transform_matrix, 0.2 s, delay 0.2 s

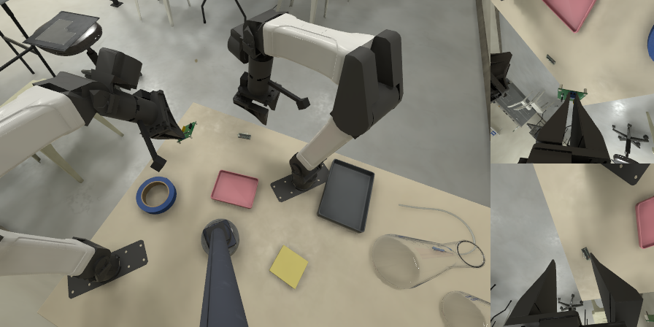R 257 -270 124, 5 0 -100, -62 79 -3, 60. L 269 -2 155, 21 -54 -82, 28 83 -48, 9. Camera -102 -26 626, 42 -19 -89, -41 -91 0
right matrix: -0.785 -0.618 0.045 0.257 -0.619 0.786 -0.003 -0.270 -0.034 -0.030 -0.999 0.124; gripper: 0.060
left matrix: -0.938 0.277 0.207 0.269 0.128 0.834 -0.537 -0.002 -0.321 -0.477 -0.818 0.155; gripper: 0.009

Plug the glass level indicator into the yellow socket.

right matrix: -0.474 -0.879 0.052 0.264 -0.881 0.473 -0.014 -0.249 -0.012 -0.052 -0.999 0.104
left matrix: -0.939 0.276 0.205 0.269 0.128 0.834 -0.537 -0.001 -0.319 -0.477 -0.819 0.155; gripper: 0.004
